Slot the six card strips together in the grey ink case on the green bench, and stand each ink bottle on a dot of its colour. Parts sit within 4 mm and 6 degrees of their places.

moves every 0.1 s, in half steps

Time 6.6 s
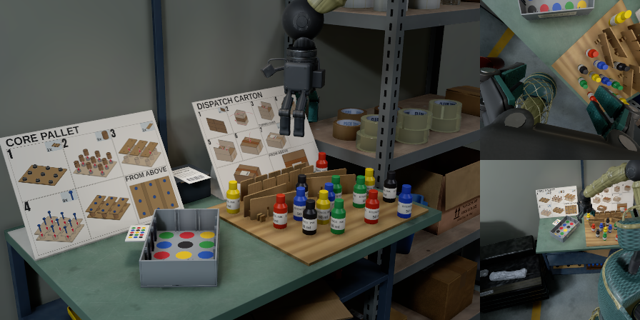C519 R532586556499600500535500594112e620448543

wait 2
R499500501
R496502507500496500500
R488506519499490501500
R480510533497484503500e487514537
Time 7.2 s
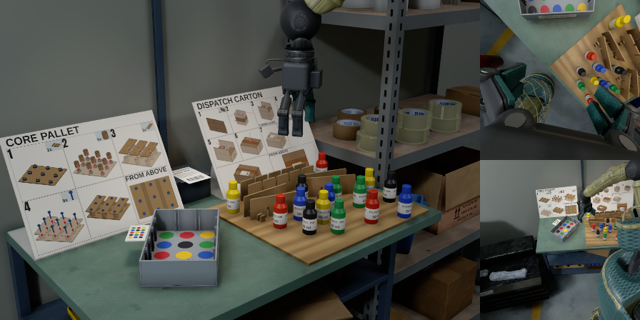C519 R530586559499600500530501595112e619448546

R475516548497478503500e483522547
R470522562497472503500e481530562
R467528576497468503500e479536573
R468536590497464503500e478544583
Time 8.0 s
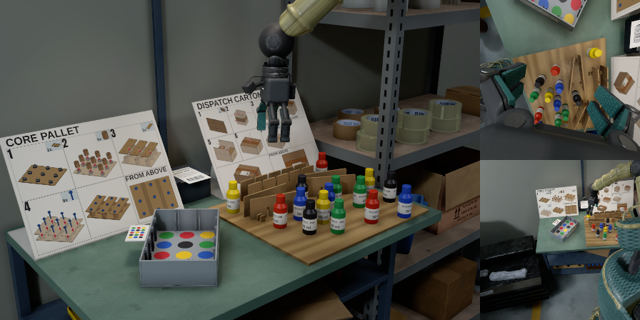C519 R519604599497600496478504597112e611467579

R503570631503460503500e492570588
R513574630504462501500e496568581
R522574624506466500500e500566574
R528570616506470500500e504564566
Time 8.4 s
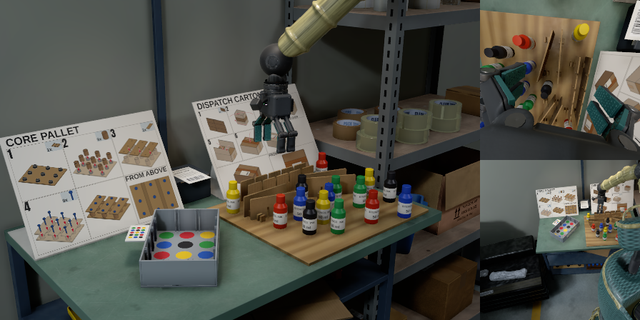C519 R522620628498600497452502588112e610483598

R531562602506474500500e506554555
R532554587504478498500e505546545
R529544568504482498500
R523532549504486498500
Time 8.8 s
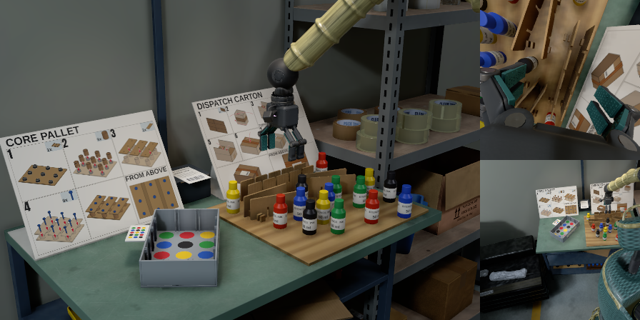C519 R529631645499600499438501579112e611494609

R514516526504492498500
R507504510
hold
R500498497500500500500
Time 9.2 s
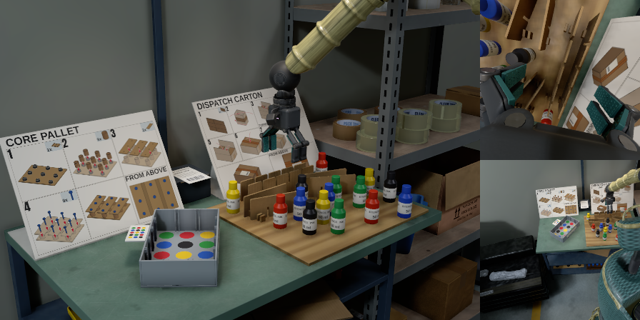C519 R530633648500600500437500577112e612496611

hold
R500500500500500500460
R499500499500500500460
R500498497500500500460
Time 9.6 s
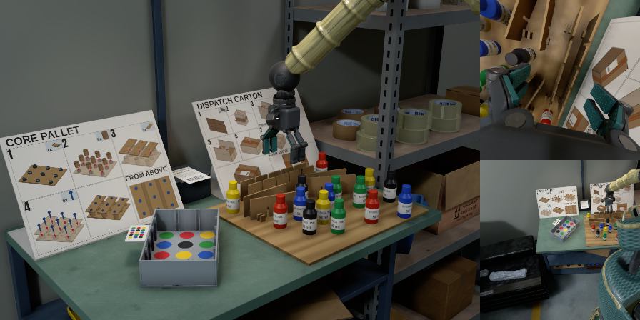C519 R530633648500600500436500577091e612496611

R500498497500500500460
R501498499500500500460
R500500500500500500460
R500498500500500500464
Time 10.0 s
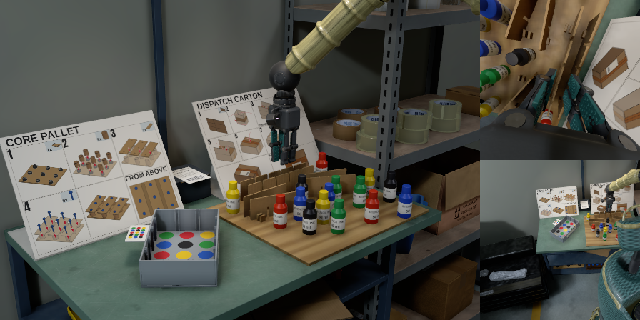C519 R530633648500600500436500577015e612496611

hold
R500500497
R498512496
R497528497
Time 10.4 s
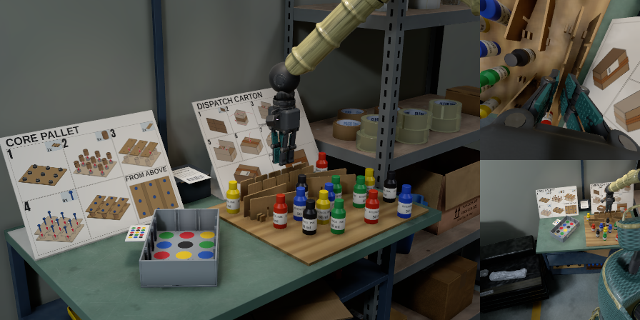C519 R530635648500600500436500577014e611497611

R496548499
R499562499
R499554499
R501538499
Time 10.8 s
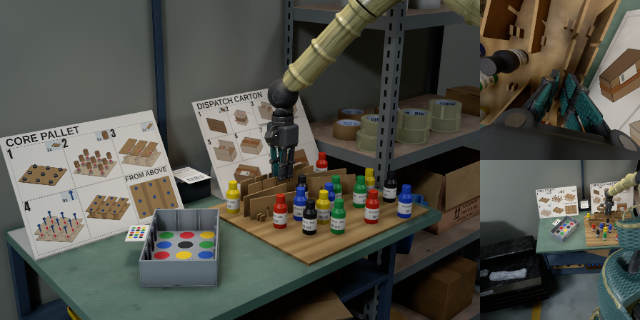C519 R529646648500600499436501577014e607504612

R501520499
R500506497
hold
R501498499500500500486
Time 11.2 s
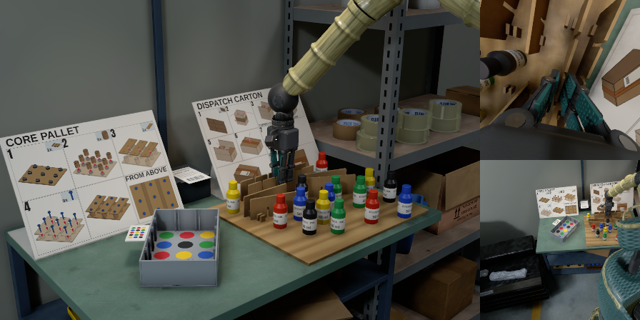C519 R530648648500600500436500577014e606506613

hold
hold
hold
hold
R499490499
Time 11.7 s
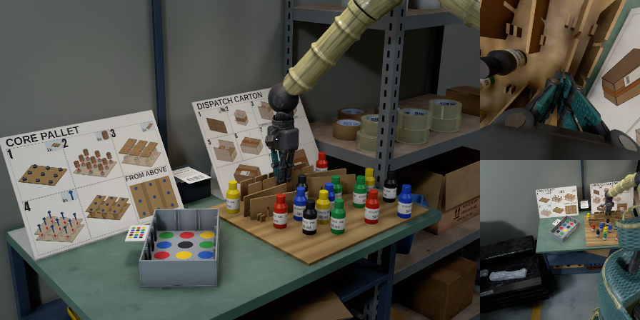C519 R530648648500600499436501577003e606506613

R499478499
R500470497
R500470497
R500482500
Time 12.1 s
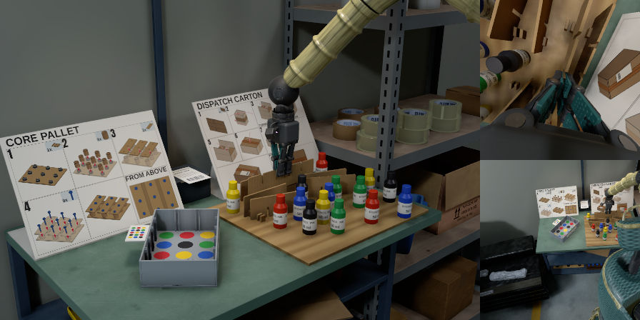C519 R530642648500600500436500577003e608502612

R500494500
hold
hold
hold
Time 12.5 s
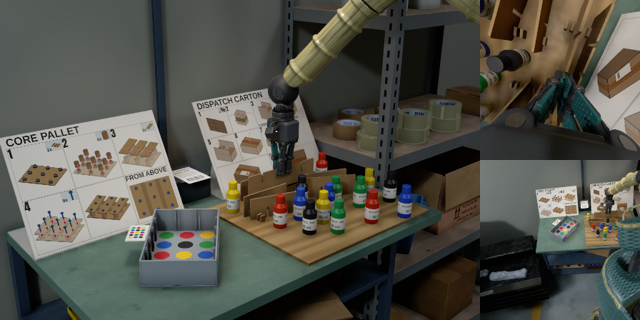C519 R530642648500600499436500577003e608502612

hold
R500498497
R500496497
hold
R499498499
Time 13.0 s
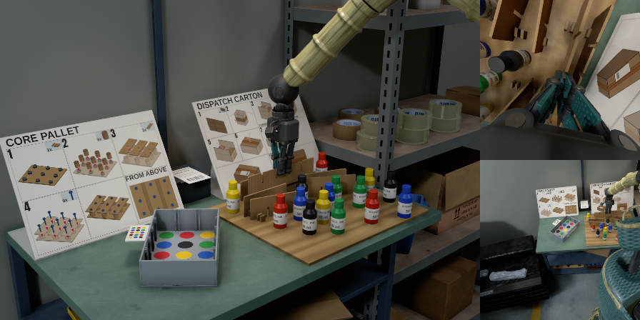C519 R530642648500600500436500577003e608501612

hold
hold
R500478497
R498452496
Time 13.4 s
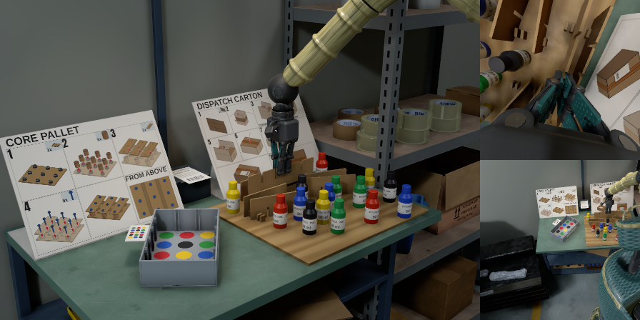C519 R529641648500600499436500577003e609501612

R492422488
R486408479
R475412466501498499500
R464428450500496500500
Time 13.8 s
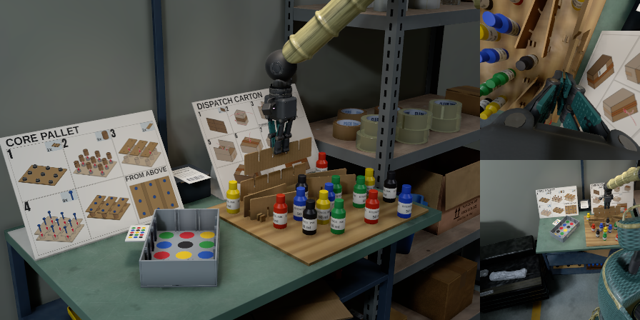C519 R526623643500600500436500577003e612490607

R451452435500492500500
R442472424500486500500
R438490417500480500500
R436502416500476500500
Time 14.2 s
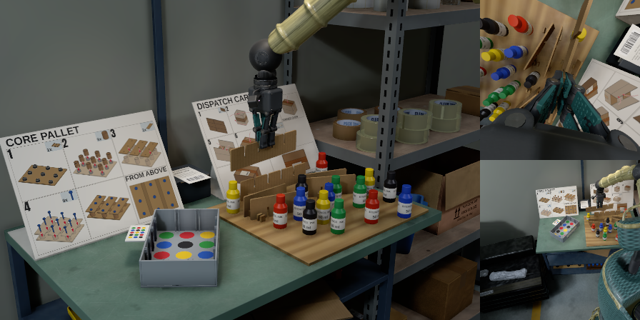C519 R514616628500600500429500570003e606487598

R437508415500472500500
R437510415499468501500
R436506416499466501500
R436506416499464501500
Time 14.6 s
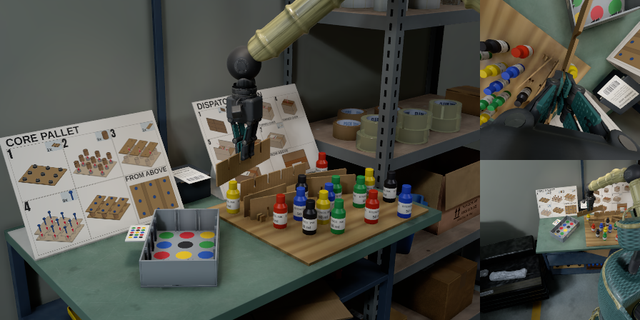C519 R501617610500600500414500552003e596490591

R436506413499462501500
R437508415500462500500
R437508415500464500500
R436508413499466501500
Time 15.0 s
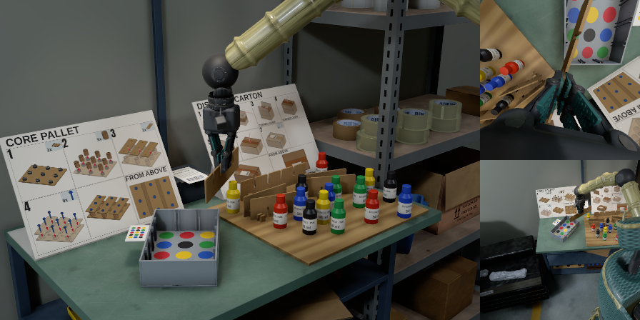C519 R487619591501600500403500525003e586496584

R436508416499470501500
R437512417499472501500
R437514415499476501500
R439516416501482501500
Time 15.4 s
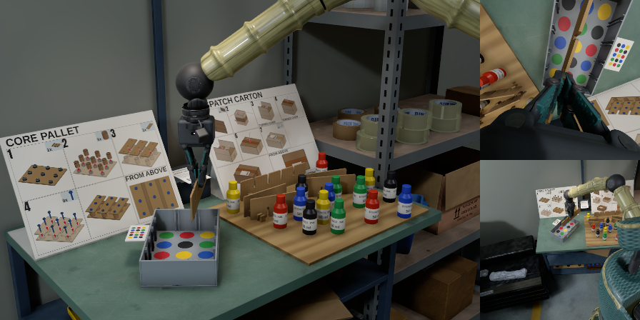C519 R473621573500600500400500505003e576504575

R439522416501488501500
R442528421
R457532444499498501500
R475532466
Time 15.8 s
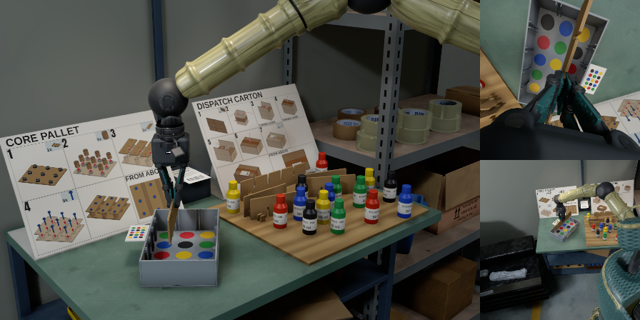C519 R460627557501600500400501499003e566514563

R491518486
R498504496
hold
hold
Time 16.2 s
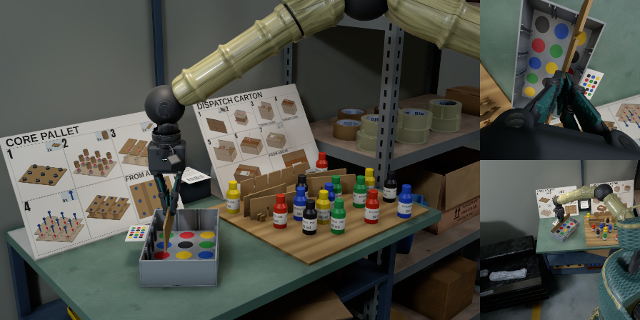C519 R459630555500600500400500499003e565516562

hold
hold
R501500501
hold
hold
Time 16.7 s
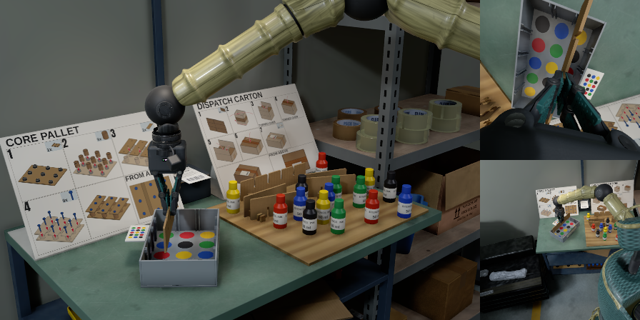C519 R459630555500600500400500499003e565516562

R500500500
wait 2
R499508504497500500500
R499516507492500500500
R500520511489500500500
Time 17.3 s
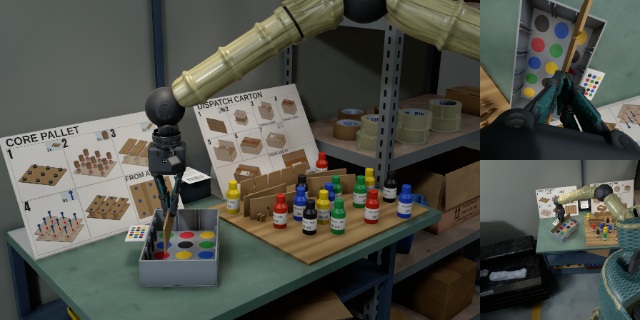C519 R459632556500600497400500499003e565518564

R501518514492500500500
R500512508
R500512503
R499516499506500500500
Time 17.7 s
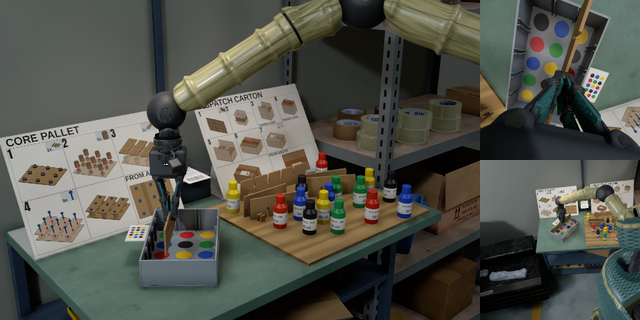C519 R459635558500600493400500499003e565521567

R500524497510500501500
R501538493510500501500
R501546493510500501500
R500548494
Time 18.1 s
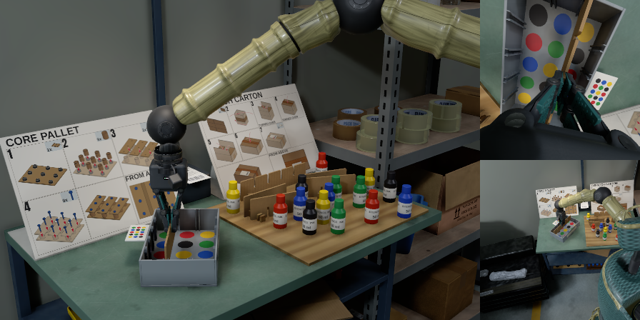C519 R459643557499600500400499499003e562524563

R501540496
R501530499
R500516500e497514503
R500508497e499510504
